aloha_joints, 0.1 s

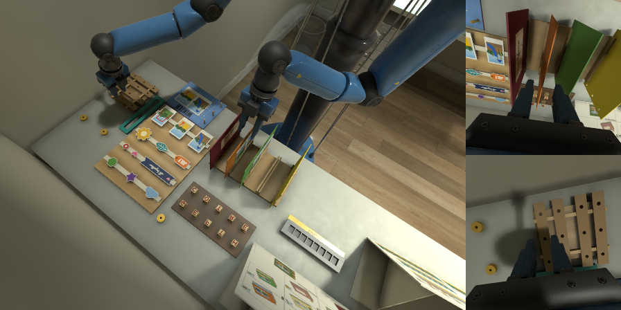R joints 26 32 50 -12 -74 -121, 565 -498 70, 4 -24 -97, -99 -13 0, 27. L joints -41 3 114 -13 -107 46, 410 -3 195, 27 6 -96, -18 98 1, 34. Torso joints 796. Base. Camera 759 201 788, -38 -26 -89, -69 72 8
[-0.709, 0.055, 1.983, -0.229, -1.864, 0.803, 0.36, 0.447, 0.551, 0.870, -0.211, -1.289, -2.106, 0.29, 0.796, 0.000, 0.000, 0.000]

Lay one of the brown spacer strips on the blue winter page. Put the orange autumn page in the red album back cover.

[-0.710, 0.054, 1.985, -0.230, -1.864, 0.803, 0.36, 0.448, 0.550, 0.875, -0.211, -1.290, -2.107, 0.29, 0.796, 0.000, 0.000, 0.000]
